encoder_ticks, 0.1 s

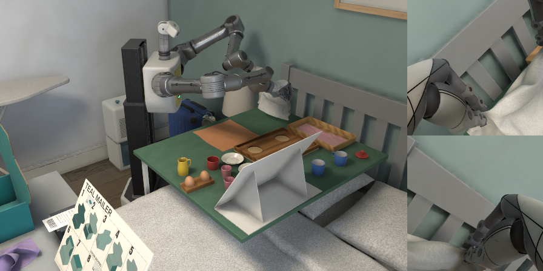R joints 94 70 -85 102 -127 25 -123, 721 -137 172, 47 26 -85, 74 41 53, 0, tips 17 41 136, 25 53 135, 6 52 136, -11 51 132. L joints 116 37 -96 120 70 -93 130, 604 -6 172, 18 8 -98, -90 -39 -20, 0, tips 17 -42 136, 27 -54 136, 6 -53 136, -11 -51 132. Torso joints 553. Base. Camera 449 -2114 978, -8 88 -47, 100 8 -1
3116,2846,1077,3211,603,2329,647,0,17,41,136,25,53,135,6,52,136,-11,51,132,3365,2470,956,3419,2849,987,3532,0,17,-42,136,27,-54,136,6,-53,136,-11,-51,132,553,0,0,2048

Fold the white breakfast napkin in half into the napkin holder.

3144,2850,1065,3198,642,2326,625,0,20,66,127,22,40,130,6,45,132,-11,51,132,3381,2476,964,3415,2848,979,3513,0,20,-68,126,22,-40,130,6,-46,132,-11,-52,132,553,0,0,2048
